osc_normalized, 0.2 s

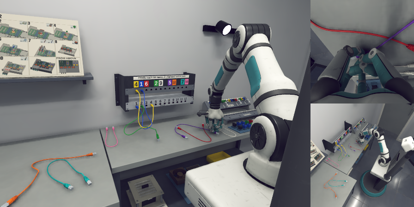R 546 -272 873, -7 -2 -100, 34 -94 0, 6, tips 0 -4 141, -14 4 115, 4 11 140, -11 13 141, 20 7 90. Base. Camera -142 447 1308, 87 -40 -27, -41 -91 2

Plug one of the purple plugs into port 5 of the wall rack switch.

[-0.002, 0.000, -0.010, 0.000, 0.000, 0.000, 0.99, 0.000, 0.000, 0.000, 0.000, 0.000, 0.000, 0.000, 0.000, 0.000, 0.000, 0.000, 0.000, 0.000, 0.000, 0.000, 0.000, 0.000, 0.000]
